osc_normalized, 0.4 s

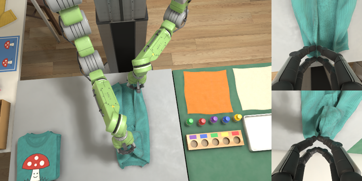R 584 -36 115, 32 10 -94, -22 97 3, 0, tips 19 -6 148, 18 8 149, -18 5 147, -18 -4 147. L 248 32 66, 0 -14 -99, -6 -99 14, 0, tips 18 6 147, 18 -8 146, -18 -7 147, -18 9 147. Base. Camera 651 -2 1179, -32 3 -95, 10 100 0

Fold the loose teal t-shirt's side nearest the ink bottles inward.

[0.016, -0.117, -0.224, -0.023, -0.003, 0.061, 1.00, 0.000, 0.000, 0.000, 0.000, 0.000, 0.000, 0.000, 0.000, 0.000, 0.000, 0.000, 0.000, -0.001, -0.054, -0.054, 0.003, -0.003, -0.042, 1.00, 0.000, 0.000, 0.000, 0.000, 0.000, 0.000, 0.000, 0.000, 0.000, 0.000, 0.000, 0.000, 0.000, 0.000, 0.000]
